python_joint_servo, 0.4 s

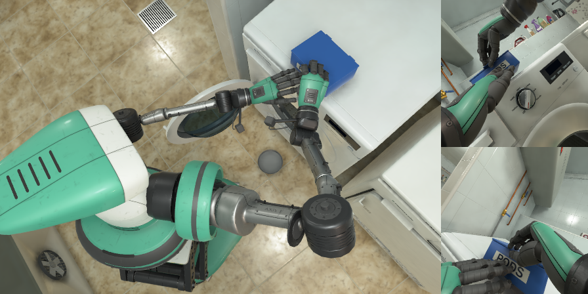R joints 30 120 -57 129 121 49 -10, 499 -433 939, 80 5 -59, 59 -14 79, 2, tips 12 38 124, 23 51 124, 4 58 125, -13 58 123, -28 54 110. L joints 63 -15 -81 56 18 1 27, 467 -392 797, 25 -70 -67, -19 64 -74, 31, tips 56 -104 74, 26 -141 101, 8 -159 95, -13 -151 89, -40 -123 85. Torso joints 168. Camera 42 -378 1904, 20 17 -97, 13 -98 -15
right.servo_j([0.527, 2.100, -0.996, 2.252, 2.108, 0.858, -0.182])
right.gripper.move(0.002)
right.move_thumb(0.012, 0.038, 0.124)
right.move_index(0.023, 0.051, 0.124)
right.move_middle(0.004, 0.058, 0.125)
right.move_ring(-0.013, 0.058, 0.123)
right.move_little(-0.028, 0.054, 0.110)
left.servo_j([1.093, -0.267, -1.413, 0.985, 0.312, 0.023, 0.479])
left.gripper.move(0.031)
left.move_thumb(0.056, -0.104, 0.074)
left.move_index(0.026, -0.141, 0.101)
left.move_middle(0.008, -0.159, 0.095)
left.move_ring(-0.013, -0.151, 0.089)
left.move_little(-0.040, -0.123, 0.085)
torso.move(0.168)

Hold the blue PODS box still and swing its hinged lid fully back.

right.servo_j([0.551, 2.153, -0.971, 2.261, 2.140, 0.763, -0.103])
right.gripper.move(0.000)
right.move_thumb(0.020, 0.074, 0.104)
right.move_index(0.020, 0.037, 0.117)
right.move_middle(0.005, 0.047, 0.120)
right.move_ring(-0.012, 0.050, 0.120)
right.move_little(-0.028, 0.054, 0.109)
left.servo_j([1.117, -0.223, -1.435, 1.074, 0.343, -0.072, 0.513])
left.gripper.move(0.027)
left.move_index(0.027, -0.143, 0.097)
left.move_middle(0.000, -0.150, 0.105)
left.move_ring(-0.020, -0.142, 0.100)
